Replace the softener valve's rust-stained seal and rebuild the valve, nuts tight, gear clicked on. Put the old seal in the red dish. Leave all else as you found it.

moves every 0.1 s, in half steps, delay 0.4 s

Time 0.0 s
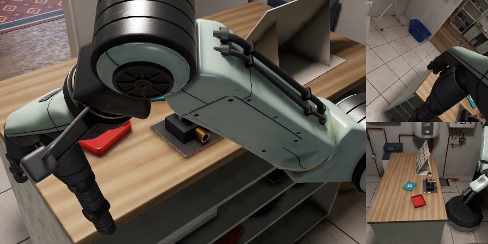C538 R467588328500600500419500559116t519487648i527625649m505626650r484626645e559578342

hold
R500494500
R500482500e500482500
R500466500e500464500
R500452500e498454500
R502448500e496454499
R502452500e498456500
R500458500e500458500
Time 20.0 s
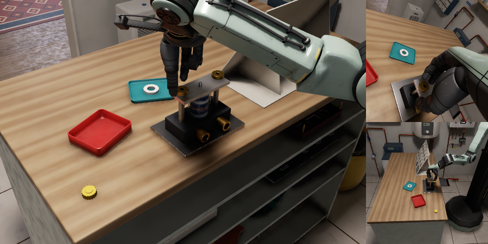C538 R501612431498600500521501598041t520527648i531587650m508587649r487548579e581577381

R554506550500526498500t499493501i500503500r500500502
R536504535500518498500i501505501
R519502520502510498500t500495501m500502501r500500501
R507502507
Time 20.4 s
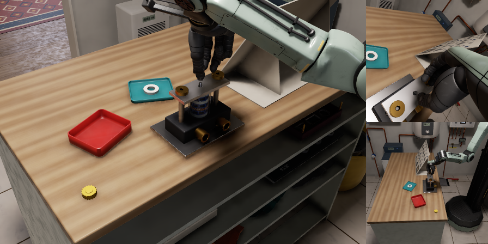C538 R517613446499600500547501589021t520539646i530579649m508580648r487549577e585578386

hold
hold
hold
R500510500
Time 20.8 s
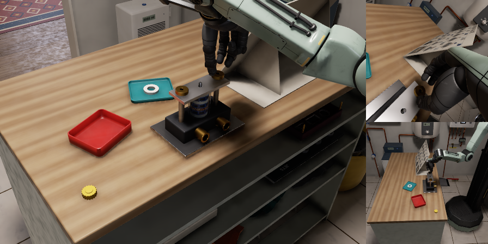C538 R524614453499600500557500582037t519528648i531584650m508584650r487548580e586579390

R500522500
R500526500
R500522500
R500514500
hold
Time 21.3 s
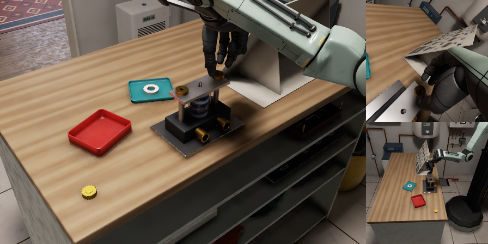C538 R524615453500600500557500582037t520528649i531584650m508584650r487548580e586579390

hold
Rt500503500i500498500m500498500
Rt500506500i500495500m500494500
Rt500509500i500492500m500491500
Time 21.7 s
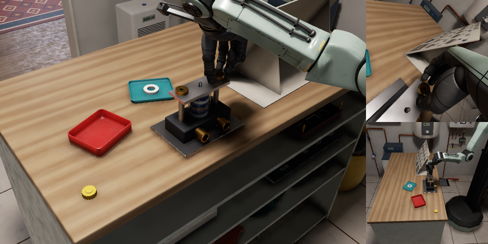C538 R524620453500600500557500582037t520528649i531584650m508584650r487548580e587579389

Rt500510500i500490500m500494500
Rt500504500i500495500m500494500
Rt500503499i499498499m500498499
Rt501512496i498495498m500494497r500500497
Rt502520493i498491496m499491495r500500496
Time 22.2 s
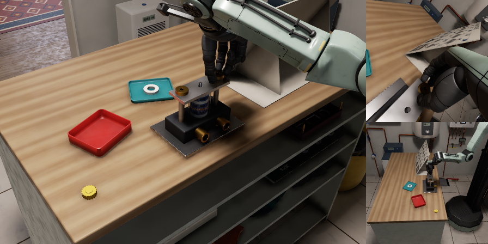C538 R524620453500600500557500582027t520534649i531579650m508579650r487548580e587579389

Rt502522493i498489497m499490496
Rt502522493i499488497m499489496r500500496
hold
Rm500490496r500500497
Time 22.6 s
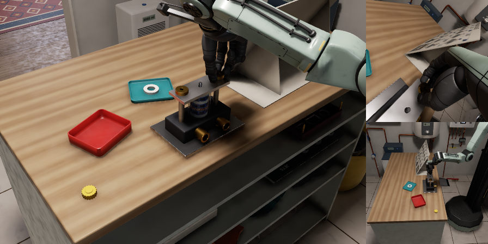C538 R524620453500600500557500582021t519536649i531576650m508575650r487548578e587579389

Rr500501497
R502500500498498500500t503526491i497488496m500489495r500501497
R502498500498488500500t503528490i497487496m500487495r500501497
R502498500500472500500t503529489i497486495r500501497
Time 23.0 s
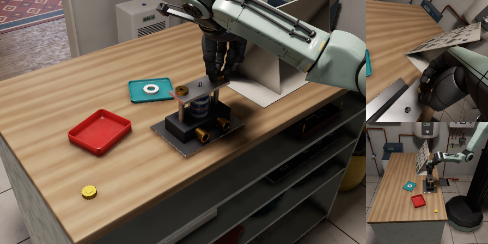C538 R524620453500600500556500583019t519537648i532575650m507574649r487549574e587579389

R500498500500446500500
R500498500500424500500r500501498
R500498500500420502500
R500498500500422502500
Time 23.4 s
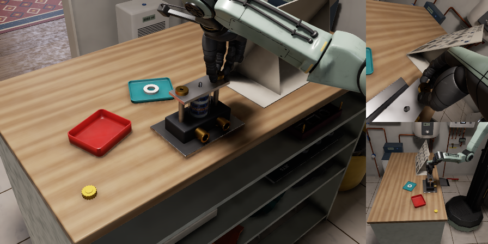C538 R524620453500600499551500586019t520537648i531575650m508574649r487550570e588580389

R500498500502424502500
R500498500502428502500
R500498500500434502500
R500498500500436502500
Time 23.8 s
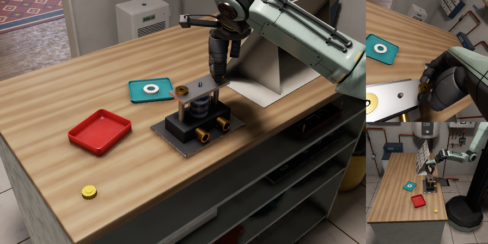C538 R524620453501600499506501600019t520537648i531575650m508574650r487551567e600584384

R500500500500436502500
R498498500500436502500
R498498500500436500500
R498500500498436500500
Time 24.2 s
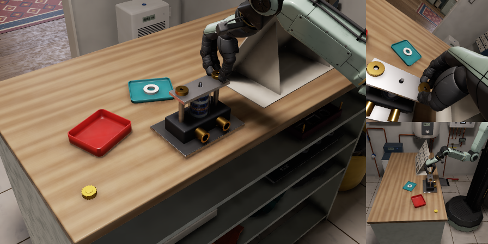C538 R525620453501600500448500585019t520537648i531575650m508574650r487551567e611587382

R498500500498436500500
R498500500500434500500
R498500500500430500500
R498500500498426500500
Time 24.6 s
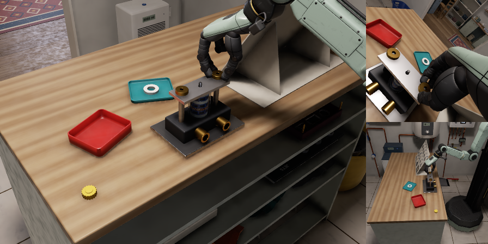C538 R525620453501600501414500550019t520537648i531575650m508574650r487551567e613587384

R498500500498422500500t501528490r500501500
R498500498498418498500
R498500498498420498500t500520494i498490497m500491496
R498500498498438498500t500506498i500497499m500497499r500499500
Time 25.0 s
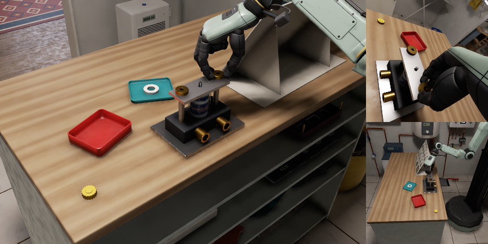C538 R525620453500600501400500508019t520537648i531575650m508574650r487551567e609585392

R498498498498464498500t500500499i500501500m500501500
R500500498498496498500t500500499
R500500498498526500500t500501500i500501500m500501500
R500500498500556500500t500501500i500501500m500502500
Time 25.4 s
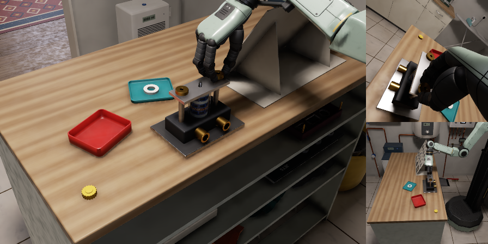C538 R524620453499600501416500445019t520536648i531575650m508574650r487552567e600579405

R500500498500578498500t500499500i500504500m500504500
R501500496500582500500t500497500i500505500m500506500r500499504
R501500496500580500500i500503500r500499506
R500502498502576500500m500502500r500500508
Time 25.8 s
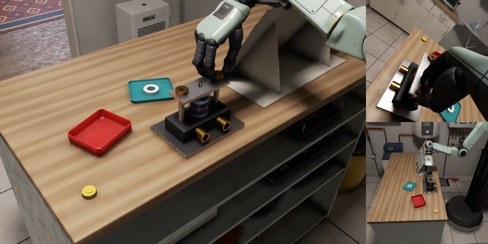C538 R524620453500600500414500449024t520533648i531577650m508575650r487551567e599578407

R500502500502572500500r500499507
R502502500502568500500t500501500r500499506
R502500500502566500500
R500500500500566498500
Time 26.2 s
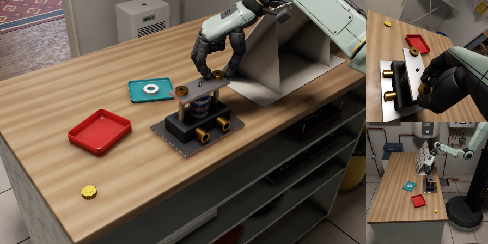C538 R524620453500600499400500508032t520531648i531581650m508581650r487550572e607584394

R500500500500564498500
R500502500502564498500
R500502500502566500500
R500500500502566500500
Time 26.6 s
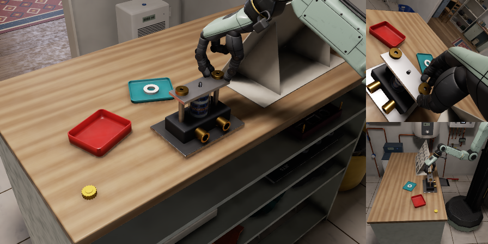C538 R524620453500600499417500556031t520531648i531581650m508581650r487549579e612587385

R500500500500566498500
R500500500500570498500
R498500500500574498500
R500500500500578498500t500503500i500496500m500496500
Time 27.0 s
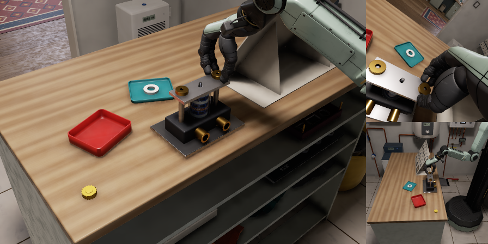C538 R524620453499600499453500588031t520531648i531581650m508581650r487549579e611587382

R500500500500584498500t500504500i500495500m500495500
R500500500500580498500t500504500i500495500m500495500
R500498500499560496500t500499500i500495500m500495500
R500498500499532496500t501502500i499499500m500499500
